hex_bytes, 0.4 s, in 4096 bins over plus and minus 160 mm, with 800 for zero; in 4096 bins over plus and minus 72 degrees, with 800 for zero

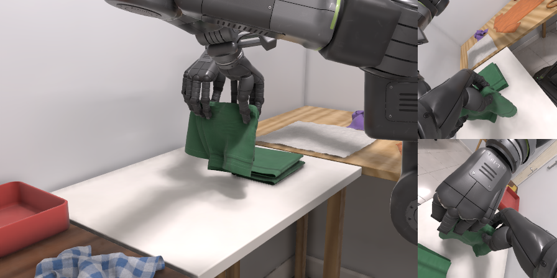R 0 234 1052, 0 100 1, -55 0 -83, 4, tips 17 41 122, 21 60 125, 4 60 124, -13 56 122, -28 58 109. L 82 234 998, -1 100 0, -56 0 -83, 6, tips 15 -40 123, 21 -61 125, 4 -60 125, -12 -57 122, -27 -57 110. Base. Camera 408, 0 27 96, 100 1 0

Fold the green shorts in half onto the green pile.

80F7EB805800800800FFF80080080080080080080080080080080080080080080080E7E78057FE8037F3FFF800800800800800800800800800800800800800800800800800800
